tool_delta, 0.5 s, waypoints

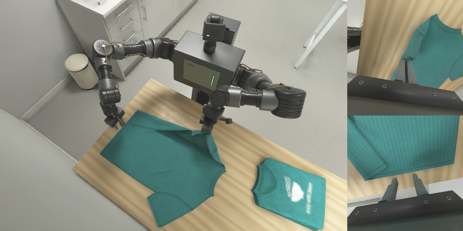R -337 1051 485, -1 100 -1, -54 -1 -84, 40. L 162 935 398, 0 100 1, -38 0 -93, 4. Base. Camera 1937, -1 89 46, 100 1 0

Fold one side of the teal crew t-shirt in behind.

R500500500500500500500 L493543517500500484502 B500500500
